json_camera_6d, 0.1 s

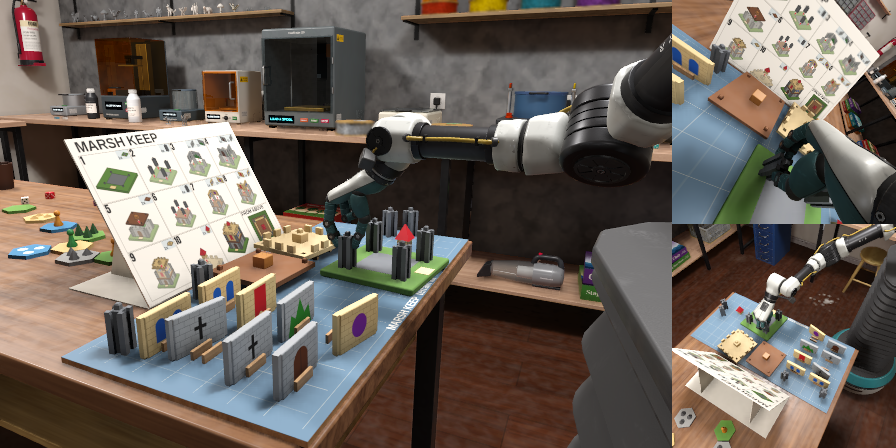R 20 30 936, 0 96 28, -85 -15 50, 17, tips 15 30 124, 24 62 125, 7 63 124, -10 43 56, -22 42 51. Base. Camera 357, 0 -96 -27
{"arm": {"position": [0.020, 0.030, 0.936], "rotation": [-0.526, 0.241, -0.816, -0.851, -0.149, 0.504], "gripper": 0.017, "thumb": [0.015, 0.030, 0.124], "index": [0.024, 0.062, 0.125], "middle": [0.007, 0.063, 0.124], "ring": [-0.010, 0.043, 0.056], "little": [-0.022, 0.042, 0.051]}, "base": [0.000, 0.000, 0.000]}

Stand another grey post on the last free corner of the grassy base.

{"arm": {"position": [0.021, 0.032, 0.936], "rotation": [-0.527, 0.237, -0.816, -0.850, -0.142, 0.507], "gripper": 0.027, "thumb": [0.015, 0.024, 0.124], "index": [0.024, 0.071, 0.126], "middle": [0.006, 0.071, 0.125], "ring": [-0.009, 0.039, 0.063], "little": [-0.021, 0.040, 0.056]}, "base": [0.000, 0.000, 0.000]}
